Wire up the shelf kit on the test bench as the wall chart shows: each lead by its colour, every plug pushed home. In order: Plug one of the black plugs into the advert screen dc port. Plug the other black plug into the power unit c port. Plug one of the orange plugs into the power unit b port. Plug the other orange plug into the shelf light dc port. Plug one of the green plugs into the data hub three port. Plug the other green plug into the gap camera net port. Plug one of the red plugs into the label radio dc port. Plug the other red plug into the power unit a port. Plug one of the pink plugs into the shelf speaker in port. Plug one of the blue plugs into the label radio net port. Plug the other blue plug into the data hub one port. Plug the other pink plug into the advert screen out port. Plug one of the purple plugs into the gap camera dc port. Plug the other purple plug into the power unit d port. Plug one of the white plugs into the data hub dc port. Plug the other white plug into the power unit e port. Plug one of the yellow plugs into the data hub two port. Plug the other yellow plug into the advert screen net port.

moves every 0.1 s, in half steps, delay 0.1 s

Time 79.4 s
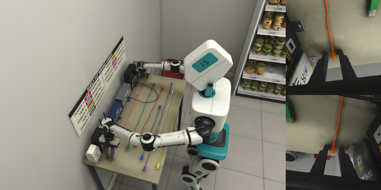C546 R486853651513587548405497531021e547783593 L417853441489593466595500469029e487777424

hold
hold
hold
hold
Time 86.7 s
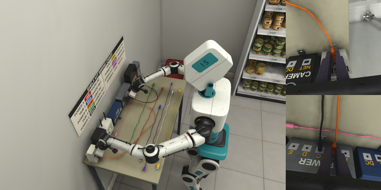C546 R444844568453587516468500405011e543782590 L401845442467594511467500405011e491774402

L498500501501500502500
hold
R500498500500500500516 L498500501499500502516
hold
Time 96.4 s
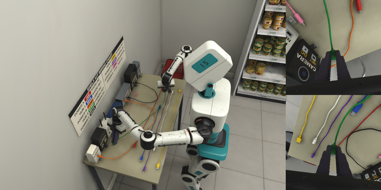C546 R521830574494591542401500485014e564761608 L427833459476593474573500432014e487764415

R462500437500462500500 L495502496500528500500
R464502438498462501500 L495502496500528500500
R462500437498462501500 L495502496500530500500
R457500440500462500500 L494502498500530500500
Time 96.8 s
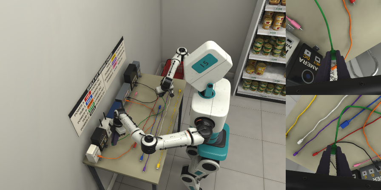C546 R513830560482591538409500458014e555761602 L426833458470593479557500418014e489765410

R448500441500464500500e462494466 L495504496500530500500
R436502446500466500500e466490467 L497502497500534500500
R426502452499468502500 L497502497500536500500
R421502455498470501500 L497500497500536500500
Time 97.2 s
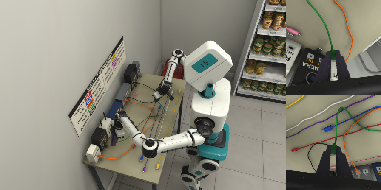C546 R501830548473591533424501435014e546759594 L425834458466593487535500406014e490765404

R418502453498470501500 L499500498500536500500e511496470
R415502455499468502500 L499502498500538500500
R415502455499468502500e471518465 L499502498501538498500
R415502457499470502500 L499504498501536498500
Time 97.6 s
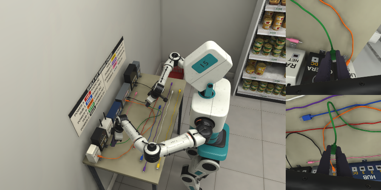C546 R483831538466591525441500419014e540762586 L424834457464593497507500400014e493765397

R414506461499470502500 L496502499500536500500
R409508470499472502500 L499502498500534500500
R404514481499476502500 L498504499500532500500
R402524493499482502500 L489514501500526500500
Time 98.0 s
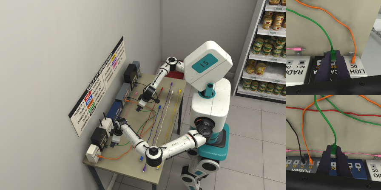C546 R463832530462591517459500409014e534765576 L424834457465593507481500402014e495766393

R403536503499486502500e476524452 L477526506500520500500
R416546511499492502500 L466538511500512500500
R433550516499496502500 L461544514500506500500
R454540514 L468534510
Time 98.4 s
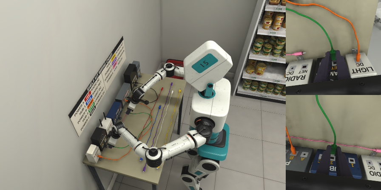C546 R444840530461591514468500405014e529772566 L418841458466594511468500405014e492770398

R474524509 L479520507
R491510504 L491508504
L498502501
R499502502
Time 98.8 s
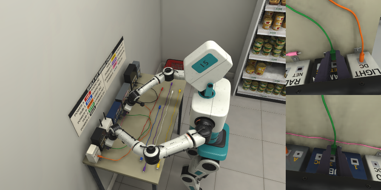C546 R439845532460591513468500405014e529774563 L414845459466593512467500405014e491772400

L501500498
R500500500
R500498500 L498500499
R493498502 L493500504
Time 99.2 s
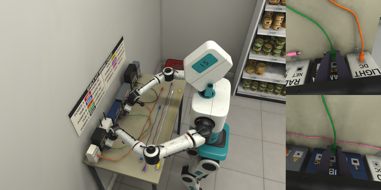C546 R439845532460591513468500405014e529774563 L414845459466593511468500405014e491772400

R484498506 L486500506
R482500505 L484500506
R484500504 L486500506
R486500504501500502500 L486500504
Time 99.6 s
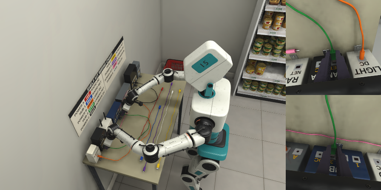C546 R435845533460591513468500405014e528775560 L411845461466593512467500405014e490772404

R486500504 L486500504
R486498506 L486500506501500502500
R483498508 L481500507
R481498507 L479500507
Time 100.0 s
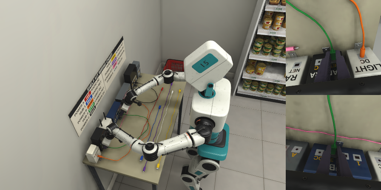C546 R434845534460591513468500405014e527775557 L409845461467594512467500405014e489773406

R479498508 L477500508
R474500509 L473502509
R474500509 L474500509
L473500509
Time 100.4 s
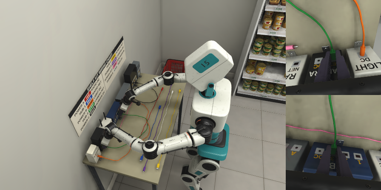C546 R432845534462591513468500405014e527776553 L408845461467594511467500405014e489774410

L474502509
R488500505 L486502506e500492492
R498500501e506492531 L495502503
R499500502 L498500501
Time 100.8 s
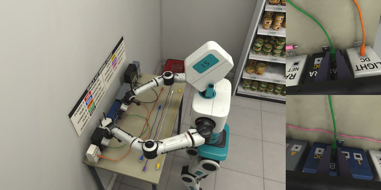C546 R432845534460591514468500405014e527776556 L408845461466594511468500405014e489772408

L496500501501500502500
hold
L495500503
L500500500500500500500
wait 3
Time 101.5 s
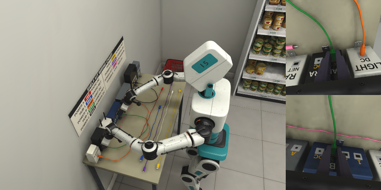C546 R432845534460590514468500405014e527775557 L408845461466593512467500405014e489772407

R499498502500500500513 L500502500500500500513
hold
hold
hold
L500500500
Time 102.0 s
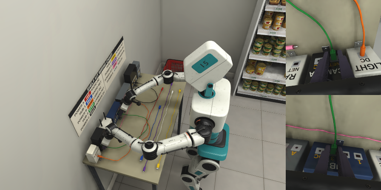C546 R432844535460590514468500405027e527775557 L408845461466593512467500405027e489772407

R501502498
R501500498 L500498500
R505488497 L502488501
R511470497500502500500 L507474498499498502500
R524450505500510500500 L515458498499492502500
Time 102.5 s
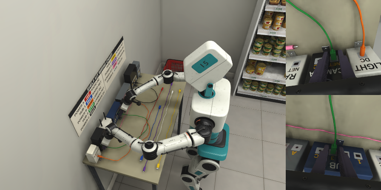C546 R433843534460590514468500405027e527773559 L408844461466593512468500405027e489771406

R535434514501518498505 L524450496500486500505
R546442530499526498500 L526452497500478500500
R554462543499532498500 L527460499500470500500
R563484556499536498500e520478554 L529472502501466498500
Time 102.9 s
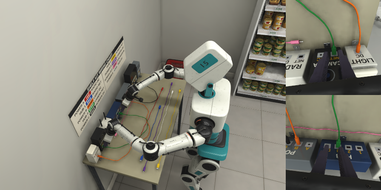C546 R441831538463591519454500411028e530766568 L413834461464593507480500402032e491766403

R568496559499536498500e525482557 L532480503501466498500
R570500562499536498500e528486556 L538488505500468500500
R570502560499536498500e529494552 L542496506500468500500e499486504
R570502560499538498500e529498550 L543500504500466500500e501486504
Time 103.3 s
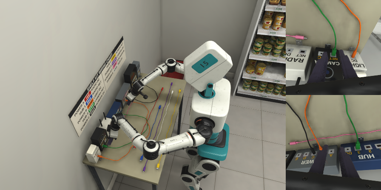C546 R456829551470591528432499427032e536763581 L421830462463593498505500400032e491763403

R570502560499538498500e530496546 L543500504500466500500
R570500560499536498500 L545502503501466498500
R570500560499536498500 L544500504501466498500
R570502560499536498500 L544500504500466500500
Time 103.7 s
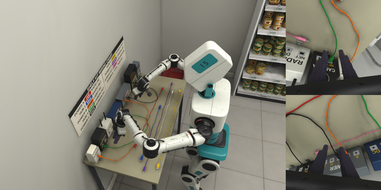C546 R469829563477592533416499446032e542763589 L429830462465593490528500404032e491761404

R568502559499536498500 L544500504500466500500
R568500559499536498500 L543500504500466500500
R570500560501536498500e545498540 L543500504501466498500
R570500560501536498500e547496539 L544500504501468498500
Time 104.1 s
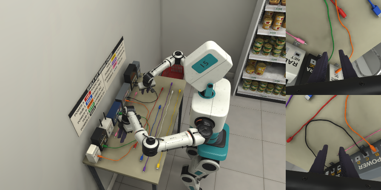C546 R486829578489592537404499474032e553763601 L440830463469593480554501416032e490761408

R570500560499538498500e550498537 L544500504498468499500
R570500560498538499500 L543502504498466499500
R568500559498536499500 L543506504500466500500
R568502559498536499500 L539512503500466500500
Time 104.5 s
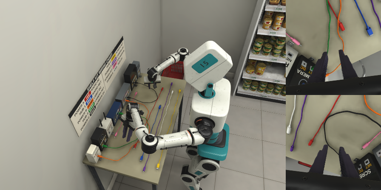C546 R501830591500593538400499501032e565764609 L450830464475593473573500432032e489761411

R567506557498536499500 L536520504501466498500e496502520
R562518553499534498500 L532526503501468498500e496506520
R555532547499534498500e541508516 L528526504500470500500
R539532532500526500500 L522522502500476500500
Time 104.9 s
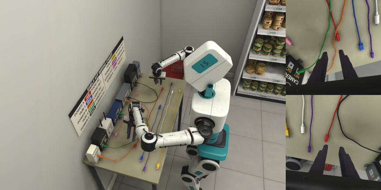C546 R515832603510593535404500528032e576766614 L457834465482593468588500452032e488763415

R522522519500516500500 L513514499500484500500
R510512509500508500500 L506506500
R503506503
hold
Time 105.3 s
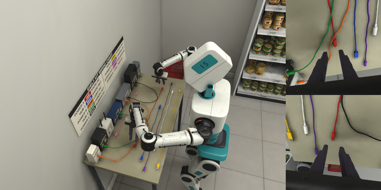C546 R520837607513593533408500538032e579767615 L460837465486593466592500461032e488764416

R500500500
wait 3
R498500501 L498500499
hold
hold
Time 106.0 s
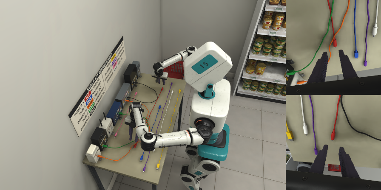C546 R520837607513593533408500538032e579767615 L460837465486593466592500461032e488764416

hold
R504528495500500500497e496500499 L492520477500502500475e502502478
R504554493e494508498 L484540454500504500500e506510458
R504554493 L482550447502504499500e509514455
R502542494500500500500e496514501 L486548454502504499500
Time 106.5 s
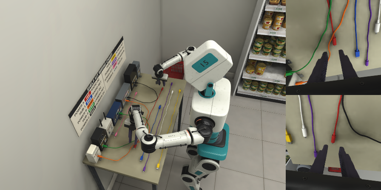C546 R520844606514593534408500538030e578769615 L458843459485593467591500459024e489766410

R502530499e497506497 L493534475
R500522500 L498524493
R502522501 L500524500
R500518500 L498520501
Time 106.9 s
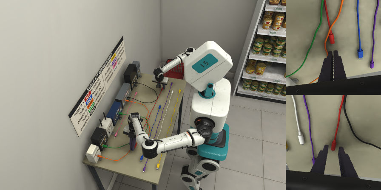C546 R521850606514593534408500538029e577771615 L456850454485593468591500458003e489768407

R498514499 L500518500
R498510499 L501514498
R500506500
L500502500499500502536
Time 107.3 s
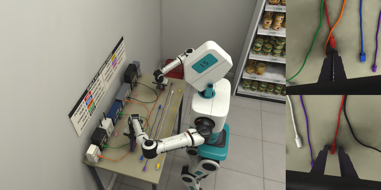C546 R520853606514593533408500538029e577772615 L456854454485593467591500458003e489770408

hold
hold
hold
hold
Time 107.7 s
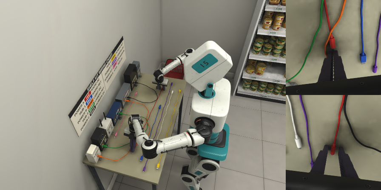C546 R520853606514593533408500538029e577772615 L456854454484593467591500458018e489770408

hold
L500498500501500498485
hold
hold
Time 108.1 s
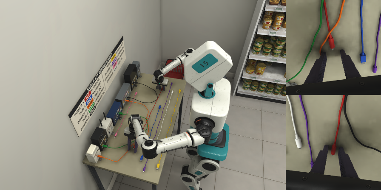C546 R520853606514593533408500538029e577772615 L456853454485593468591500458039e489770408

hold
hold
hold
hold
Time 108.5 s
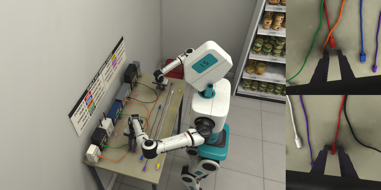C546 R520853606514593533408500538029e577772615 L456853454485593468591500458024e489770408

hold
L501500502
L507500512
L512500524
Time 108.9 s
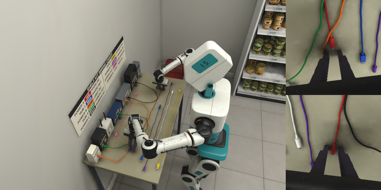C546 R520853606514593533408500538029e577772615 L457853455485593468591500458024e489770408

L516500530
L518502532
L516502530
L514500525
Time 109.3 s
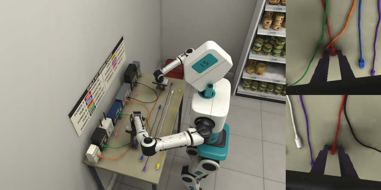C546 R520853606514593533408500538029e577772615 L460854462485593467591500458024e488771414

L509500513
hold
L500500500
hold
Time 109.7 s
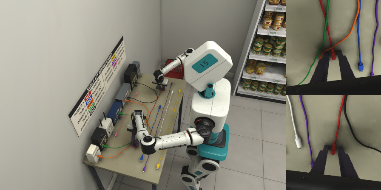C546 R520853606514593533408500538029e577772615 L461854464485593467591500458024e487771415

hold
L498498499499502502500
R499500502500502500471 L498498499499502502476
hold
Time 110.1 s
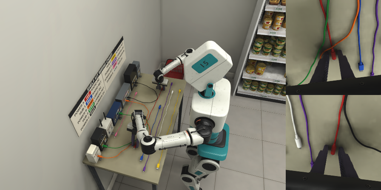C546 R520853606514593533408500538029e577772615 L461853464484593467590500457024e487771415

hold
hold
hold
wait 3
R502490499500498500500 L502490499500502500500
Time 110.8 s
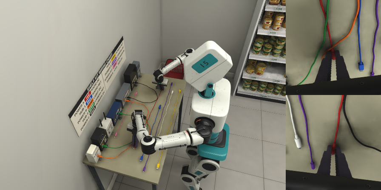C546 R520853606514593533408500539011e577772615 L461853464484593467590500457011e487771415

R506480493500496500500 L509478496500504500500
R511468484500492500500 L526468495500512500500
R516462473500486500500 L544464492498520499500
R524464461500480500500 L560464488498528499500
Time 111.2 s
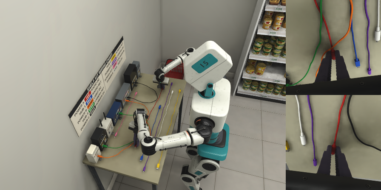C546 R523847602511593534405499533011e579770616 L466847462481593469586501449011e488768411

R530470454498476499500 L571468485501534498500
R527472449499472498500 L572472487501536498500e510478465
R520474445501472498500 L565474492498534499500
R503474440500470500500 L545476503498528499500
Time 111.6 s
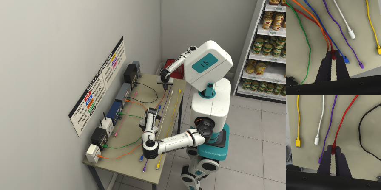C546 R528841592504593536401499513011e581767616 L481840460473593475570501429011e490763404

R486476433498468499500 L528476512499524498500
R471476427499464498500 L513476520499520498500
R463476425501462498500e438482476 L501476527500518500500
R460476422500462500500e437480472 L496478530500516500500
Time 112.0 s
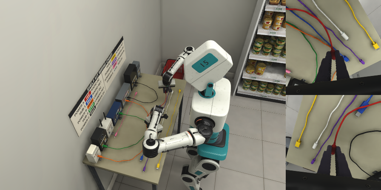C546 R523835576495593536401500486011e571765612 L485835464470593479558500418011e490761406

R460478422499464502500e440482468 L496476530501516498500
R456480429500464500500 L489478530500520500500
R447484439498462499500 L479484529500522500500
R435492457498462499500 L461492533502526501500
